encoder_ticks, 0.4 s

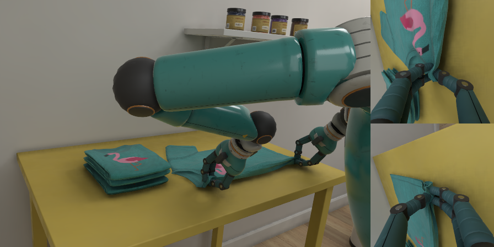R joints 78 69 -90 140 18 -78 -76, 426 -191 784, 62 2 -79, -79 -1 -62, 0, tips 0 -10 145, 12 3 145, -12 3 146. L joints 77 67 -88 140 -161 82 -76, 427 189 786, 62 1 -78, -78 -1 -62, 0, tips 0 9 145, 12 -5 147, -12 -5 146. Torso joints 426. Base. Camera -169 693 1138, 80 -55 -25, -55 -83 7
2935,2835,1021,3642,2249,1160,1180,0,0,-10,145,12,3,145,-12,3,146,2925,2812,1043,3639,211,2980,1185,0,0,9,145,12,-5,147,-12,-5,146,426,0,0,2048

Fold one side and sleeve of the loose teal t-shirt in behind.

2938,2837,1023,3644,2260,1161,1178,0,0,-9,142,12,9,144,-12,8,144,2929,2813,1046,3639,224,2978,1182,0,0,9,143,12,-9,145,-12,-10,145,426,0,0,2048
